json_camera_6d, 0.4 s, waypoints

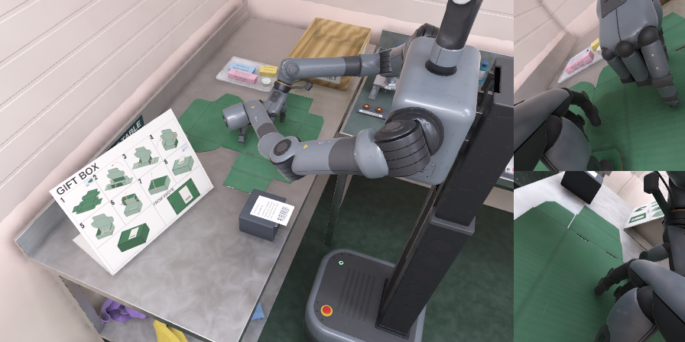R 68 -172 1622, 0 68 73, -60 58 -54, 49, tips 17 1 124, 27 89 125, 6 44 74, -13 41 66. L -56 -142 1594, 0 60 80, 3 80 -60, 28, tips 18 -15 108, 27 -77 109, 6 -44 75, -13 -40 67. Base. Camera 1099, 0 -67 -74
{"right": {"position": [0.068, -0.172, 1.622], "rotation": [0.796, 0.446, -0.409, -0.605, 0.582, -0.544], "gripper": 0.049, "thumb": [0.017, 0.001, 0.124], "index": [0.027, 0.089, 0.125], "middle": [0.006, 0.044, 0.074], "ring": [-0.013, 0.041, 0.066]}, "left": {"position": [-0.056, -0.142, 1.594], "rotation": [1.000, -0.025, 0.018, 0.031, 0.803, -0.595], "gripper": 0.028, "thumb": [0.018, -0.015, 0.108], "index": [0.027, -0.077, 0.109], "middle": [0.006, -0.044, 0.075], "ring": [-0.013, -0.040, 0.067]}, "base": [0.000, 0.000, 0.000]}

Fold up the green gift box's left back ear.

{"right": {"position": [0.071, -0.163, 1.633], "rotation": [0.796, 0.441, -0.413, -0.605, 0.578, -0.548], "gripper": 0.052, "thumb": [0.017, 0.000, 0.124], "index": [0.028, 0.093, 0.125], "middle": [0.006, 0.044, 0.074], "ring": [-0.013, 0.041, 0.066]}, "left": {"position": [-0.055, -0.139, 1.608], "rotation": [0.999, -0.024, 0.021, 0.032, 0.803, -0.594], "gripper": 0.029, "thumb": [0.018, -0.014, 0.108], "index": [0.027, -0.077, 0.109], "middle": [0.006, -0.044, 0.075], "ring": [-0.013, -0.040, 0.067]}, "base": [0.000, 0.000, 0.001]}
